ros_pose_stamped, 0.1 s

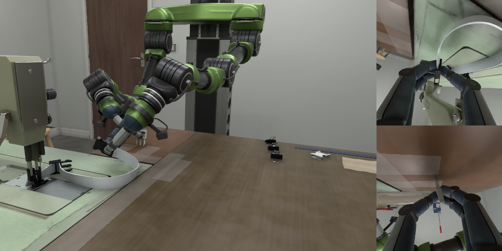R 682 8 41, -12 76 -64, -99 -16 -1, 0, tips 0 -7 144, 12 10 146, -12 8 146. L 872 36 58, 9 -67 -74, 95 28 -14, 1, tips 0 8 144, 12 -8 146, -12 -13 147. Camera 1416 436 280, -91 -33 -24, -35 94 3
right_pose: {position: {x: 0.6818, y: 0.0078, z: 0.0414}, orientation: {x: -0.690, y: 0.587, z: 0.319, w: 0.277}}
right_gripper: {position: 0.0000}
right_thumb: {thumb_x: 0.0000, thumb_y: -0.0069, thumb_z: 0.1445}
right_index: {index_x: 0.0115, index_y: 0.0098, index_z: 0.1464}
right_middle: {middle_x: -0.0115, middle_y: 0.0081, middle_z: 0.1461}
left_pose: {position: {x: 0.8722, y: 0.0355, z: 0.0582}, orientation: {x: 0.537, y: 0.761, z: -0.266, w: 0.248}}
left_gripper: {position: 0.0008}
left_thumb: {thumb_x: 0.0000, thumb_y: 0.0076, thumb_z: 0.1440}
left_index: {index_x: 0.0115, index_y: -0.0079, index_z: 0.1460}
left_middle: {middle_x: -0.0115, middle_y: -0.0128, middle_z: 0.1470}

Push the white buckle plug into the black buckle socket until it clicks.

right_pose: {position: {x: 0.6814, y: 0.0077, z: 0.0586}, orientation: {x: -0.691, y: 0.587, z: 0.319, w: 0.277}}
right_gripper: {position: 0.0004}
right_thumb: {thumb_x: 0.0000, thumb_y: 0.0120, thumb_z: 0.1340}
right_index: {index_x: 0.0115, index_y: -0.0063, index_z: 0.1390}
right_middle: {middle_x: -0.0115, middle_y: -0.0066, middle_z: 0.1394}
left_pose: {position: {x: 0.8712, y: 0.0349, z: 0.0567}, orientation: {x: 0.554, y: 0.758, z: -0.223, w: 0.264}}
left_gripper: {position: 0.0000}
left_thumb: {thumb_x: 0.0000, thumb_y: -0.0118, thumb_z: 0.1336}
left_index: {index_x: 0.0115, index_y: 0.0071, index_z: 0.1383}
left_middle: {middle_x: -0.0115, middle_y: 0.0063, middle_z: 0.1385}
